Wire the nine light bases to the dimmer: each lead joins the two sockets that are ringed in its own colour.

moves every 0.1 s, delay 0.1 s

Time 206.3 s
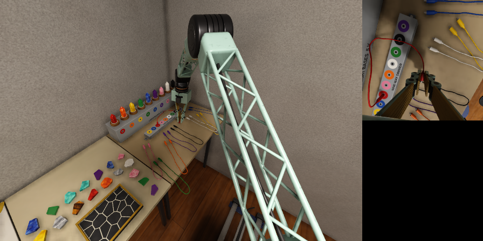C540 R495677470496600492592500460011e519523384 E498540

R500466500
R500477500
R500490501
hold
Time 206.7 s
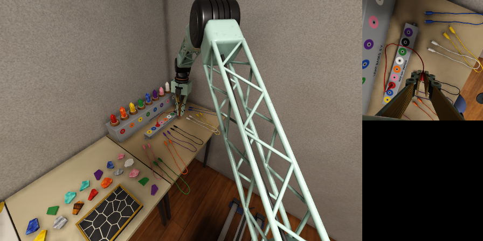C540 R495662470496600492592500460011e520515379 E498540

hold
hold
hold
R500493499
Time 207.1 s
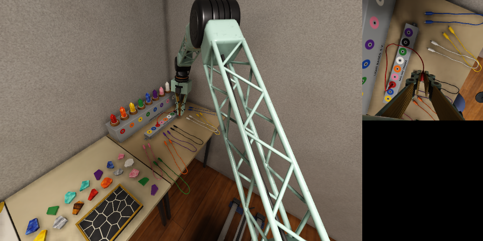C540 R495661470496600491592500460011e520515380 E498540

R498486498
R489482494
R478484489500502500500
R464488481500510500500
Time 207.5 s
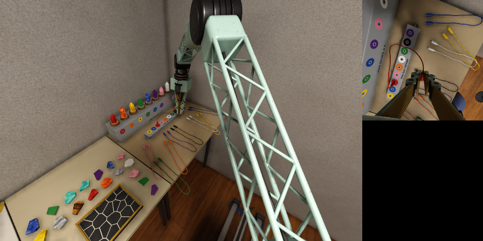C540 R493656469496600491592500460011e519512377 E498540

R454493476500520500500
R448498473498528500500
R447499472498533501500
R448500471497535502500
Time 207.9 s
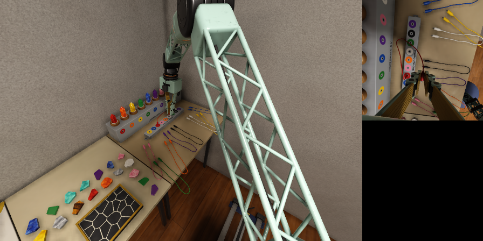C540 R474653459495600493577500436011e509506370 E498540

R447500471497535502500
R447499472496535502500
R446500471495536502500
R447500472495535503500
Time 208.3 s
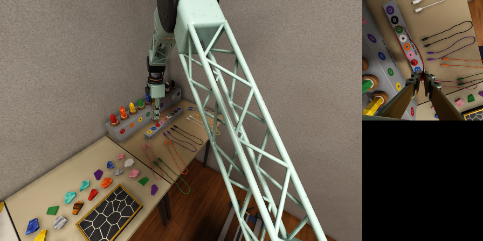C540 R451653446490599494533497406011e498502363 E498540

R447501472495535503500
R447500471495535502500
R447500472495535502500
R452502475495530502500
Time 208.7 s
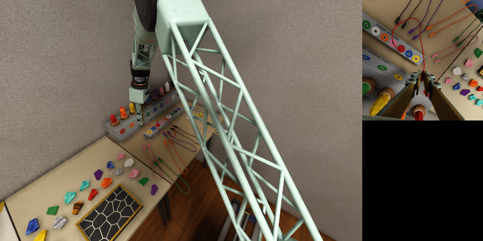C540 R428653434485599494480491403011e487500356 E498540

R460504479495523502500
R471509485495516502500
R482514491496509501500
R491524498497504501500
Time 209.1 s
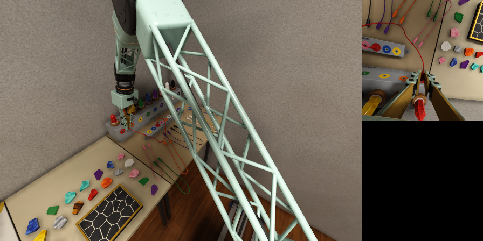C540 R410655424483598494446485417011e478502351 E498540

R495530502498502501500
R497525503
R498515501
R499506500
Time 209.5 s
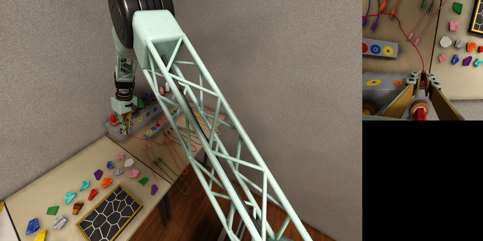C540 R407666424482598490442482420011e474509356 E498540

R500503500
R501501500
hold
hold
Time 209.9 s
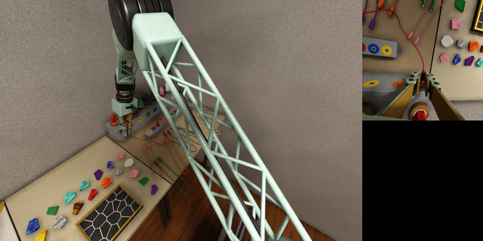C540 R407668424482598491442482420011e474510356 E498540

hold
R497500503
R495500505
R494500505
R494500505
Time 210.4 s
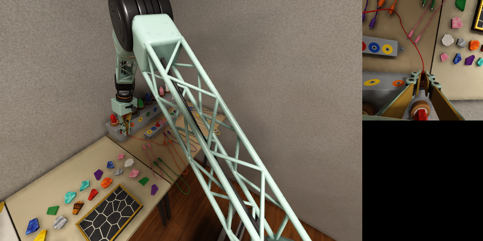C540 R406668425482598491442482420011e473511357 E498540

R494499505
R494500505
R492500506
R491500507
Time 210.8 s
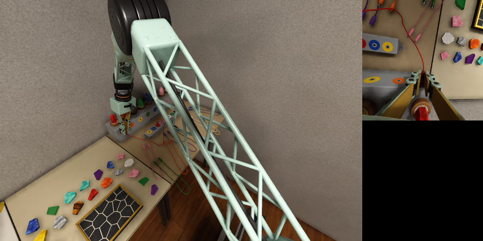C540 R404668426483598490442482420011e472513358 E498540

R491500507
R492500507502501501500
hold
hold
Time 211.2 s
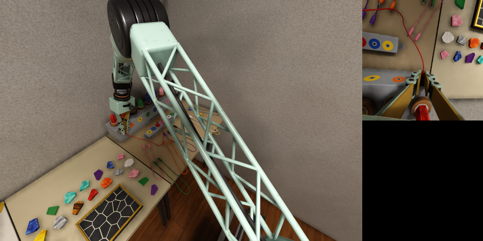C540 R402668427483598490442482420011e470515358 E498540

hold
R495500504
R498500502502501502511
R499500502
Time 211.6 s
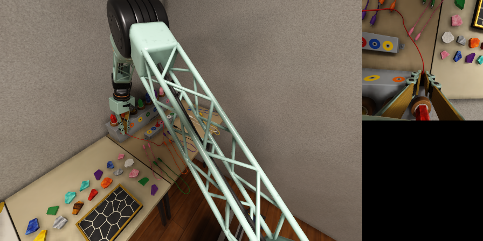C540 R402668427484598490442482420011e471515358 E498540

R498500502501500501500
hold
hold
hold
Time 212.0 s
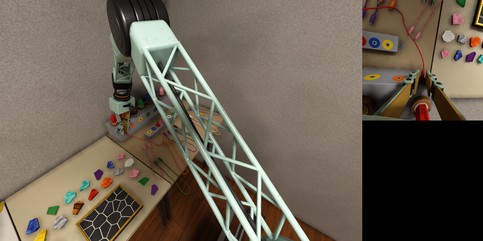C540 R402668428483598491442483420022e471514357 E498540

R501499500
R502494500
R504487500
R506478500
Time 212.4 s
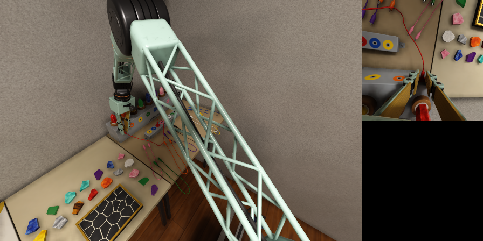C540 R403667428482598492442483420022e472513357 E498540

R507473501500500501500
R511478506500501502500
R517488512500501503500
R527496520499501506500
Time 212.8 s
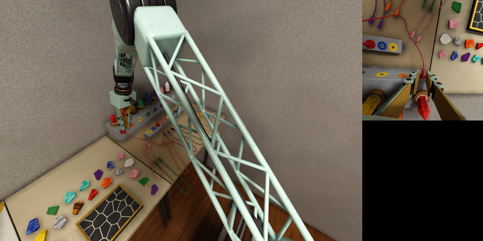C540 R405658428481598492442483420022e476506355 E498540

R538498528499501510500
R546499534499501515500
R550500536501500518500
R552501537503501518500
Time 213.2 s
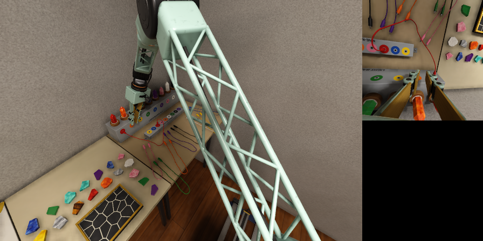C540 R419656438470595492443476421022e491505362 E498540

R552501537506502518500
R551502536508502517500
R551502535510503515500
R550502534512504513500
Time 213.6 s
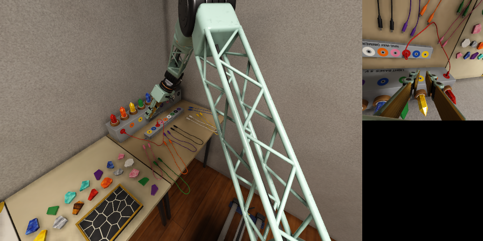C540 R444656456444583500451466420022e514506372 E498540

R550501534514505511500
R550501534515506508500
R549502534517506506500
R548501534518506504500
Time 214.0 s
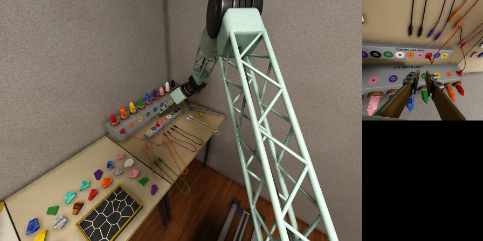C540 R463657469432571516451472417022e533509378 E498540

R547503534518507502500
R544505532516508499500
R540510529514507498500
R529516522509505498500
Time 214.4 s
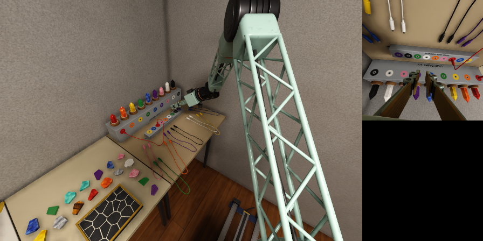C540 R486658486431560541444492418022e546512381 E498540

R518521515504504498500
R506519507
R501513502
R499508500
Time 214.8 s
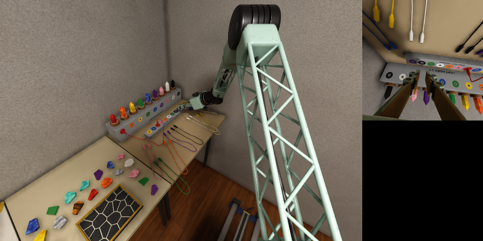C540 R496665493434557549440500420022e551519385 E498540

hold
R499500499
hold
hold
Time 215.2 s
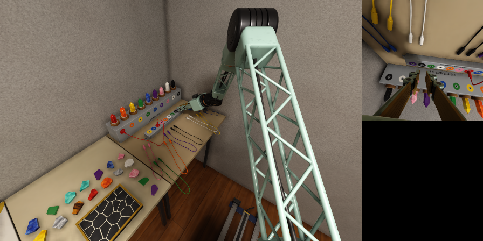C540 R496668493435557550440500420022e550520386 E498540

R504502498
R510505495
R519508491500501500500
R525511488500502500500
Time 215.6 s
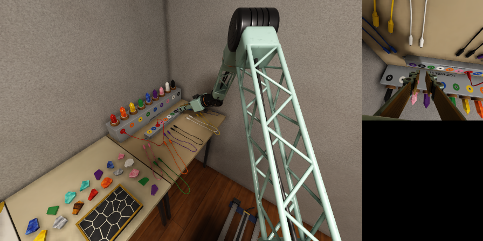C540 R498669492435558550439501421022e552520386 E498540

R527513486
R525514488
R522516490499501500500
R516518492
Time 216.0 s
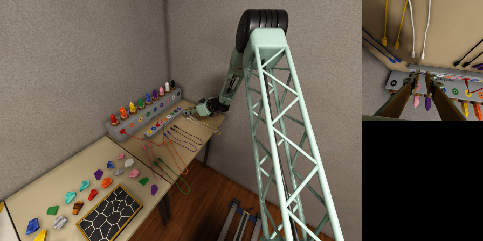C540 R508673487436557552438501422022e559522387 E498540

R510521496
R504523500500500500500
R500520502
R498516502
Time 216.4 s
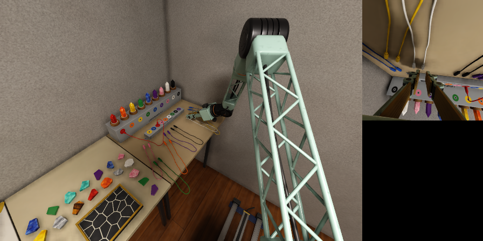C540 R514683485436557552437500422022e563528390 E498540

R498508501
R498503501
hold
hold
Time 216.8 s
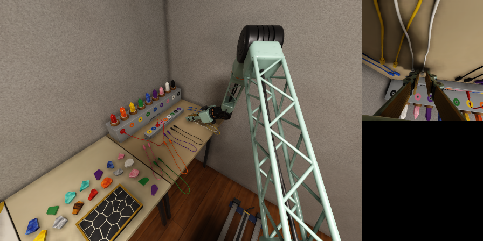C540 R513687486436557552437500422022e562532392 E498540

hold
R500500500500500500478
hold
hold
hold
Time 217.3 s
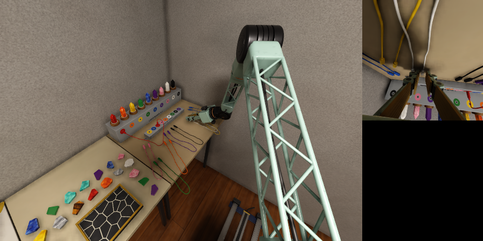C540 R513687486437557552437500422022e562532392 E498540

hold
hold
R500499500
R500494500
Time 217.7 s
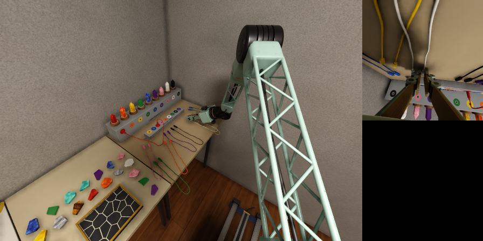C540 R513687486437557552437500422011e562532392 E498540

R500486500
R500476500504496496500
R500469500510490491500
R500470499515483486500
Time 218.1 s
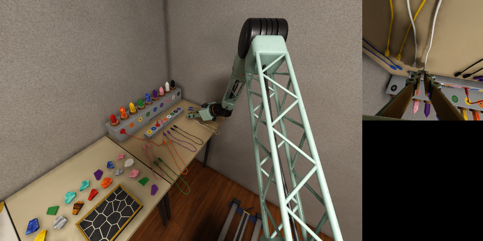C540 R513681486437557552439504421011e562527389 E498540

R499475500519478483500
R497479501521476482500
R495480501521475481500
R493482501521475481500
